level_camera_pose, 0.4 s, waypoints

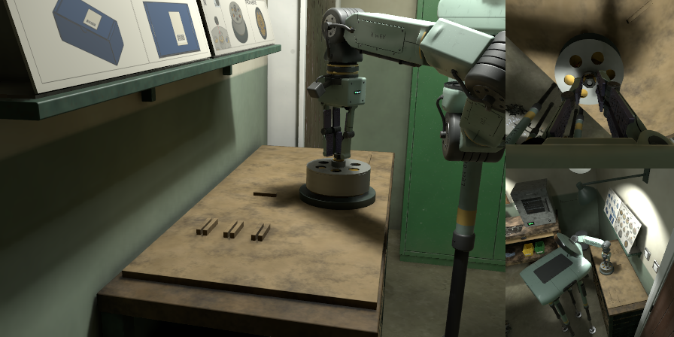R 177 266 1104, -1 100 0, -60 0 80, 25. Camera 1244, 0 27 96, 100 1 0
R544567526499600500440500580025

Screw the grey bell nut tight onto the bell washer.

R544567526499600499408500538009
